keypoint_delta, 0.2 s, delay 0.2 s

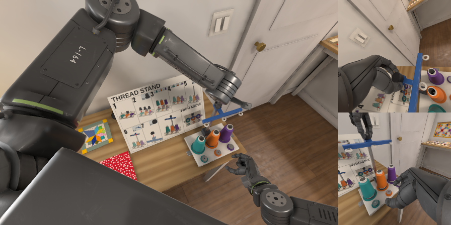R 230 582 169, -51 76 41, 62 0 78, 24, tips 12 13 104, 12 64 105, 5 36 63, -8 34 55, -18 33 50. L 187 471 358, 0 100 0, -40 0 -92, 24, tips 13 -22 104, 20 -59 105, 5 -58 105, -9 -34 55, -18 -33 49. Base. Head 23 56. Camera 740, 0 83 56, 100 0 0

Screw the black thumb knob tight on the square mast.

R500500500497500496503500504t500500500i500500500m500500500r500500500l500500500 L499500502503500515495499484t501489498i499506499m500505498r500500497l501500498 B500500500
